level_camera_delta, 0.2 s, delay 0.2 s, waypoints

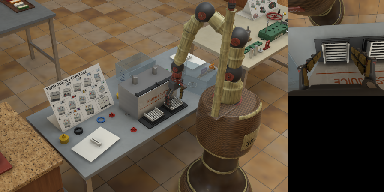R 217 1553 1980, -1 100 1, -75 0 -66, 110. Base. Camera 1616, 1 61 79, 100 -1 0

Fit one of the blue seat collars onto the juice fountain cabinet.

R480400490500500500464
